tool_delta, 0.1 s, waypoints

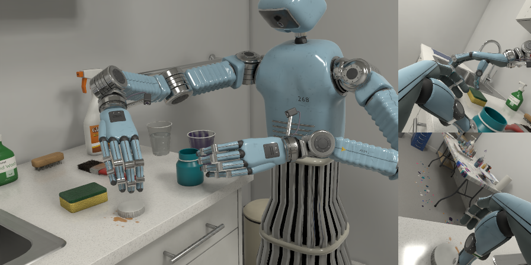R -163 338 875, 0 100 0, 29 0 -96, 95, tips 16 33 127, 25 145 128, 6 145 127, -11 146 122, -28 148 106. L 30 334 983, -73 34 60, 67 19 71, 90, tips 16 -36 127, 25 -142 127, 6 -142 127, -11 -143 122, -28 -145 106. Camera 420, -1 27 96, 100 4 0

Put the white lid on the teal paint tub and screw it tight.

R495500515500500502499t500501500i500500500m500500500r500500500l500501500 L494498517500499500501t500501500i500500500m500500500r500500500l500500500
